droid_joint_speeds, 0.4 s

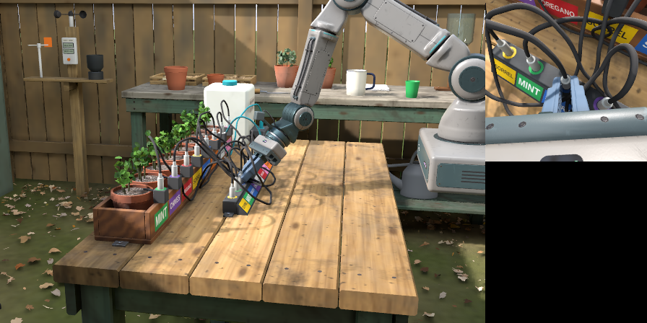R joints 10 52 11 114 -43 -30 4, 636 97 56, 59 43 -68, 60 -80 1, 12. Torso joints 599. Base. Camera 325 1576 487, 20 -95 -25, -98 -21 1

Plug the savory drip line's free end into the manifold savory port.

[0.00, 0.01, 0.00, 0.00, 0.01, 0.00, -0.01, 0.79, 0.000, 0.000, 0.000, 0.000]
